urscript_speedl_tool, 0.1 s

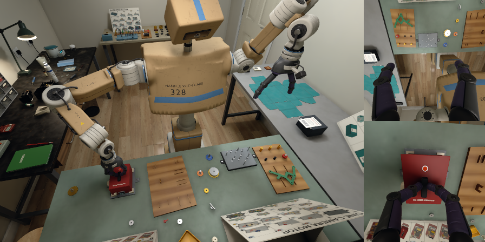R -319 792 412, 0 100 1, 98 0 20, 7, tips 0 -12 145, 0 12 146. L 358 410 556, 0 100 0, -98 0 -20, 126, tips 0 75 146, 0 -74 147. Base. Camera 888, -1 71 70, 100 1 0

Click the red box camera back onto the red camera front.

speedl(in_tool([0.002, 0.004, -0.020, 0.00, 0.00, 0.00]), a=5) # right
rq_move(255) # right
set_thumb([0.000, 0.000, 0.000]) # right
set_index([0.000, 0.000, 0.000]) # right
speedl(in_tool([0.000, 0.000, 0.000, 0.00, 0.00, 0.00]), a=5) # left
rq_move(0) # left
set_thumb([0.000, 0.000, 0.000]) # left
set_index([0.000, 0.000, 0.000]) # left
set_base([0.000, 0.000, 0.00])
